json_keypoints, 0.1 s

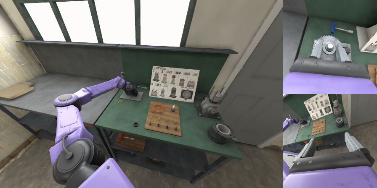R 315 -276 397, 66 56 -50, 53 -82 -21, 94. L 588 670 119, 70 35 -62, 45 -89 0, 44. Head 43 38. Camera 115 60 608, 58 54 -61, 68 -73 0
{"right": {"points": [235.7, -343.2, 457.2, 285.0, -229.5, 409.1, 345.9, -323.0, 385.7]}, "left": {"points": [503.9, 628.1, 194.1, 602.1, 642.1, 119.5, 573.3, 698.9, 119.4]}, "head": [0.749, 0.655]}

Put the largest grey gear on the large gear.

{"right": {"points": [234.8, -344.0, 457.1, 284.2, -230.4, 409.2, 345.0, -323.9, 385.7]}, "left": {"points": [503.2, 627.5, 194.9, 603.7, 637.1, 120.3, 570.4, 702.8, 120.3]}, "head": [0.747, 0.655]}
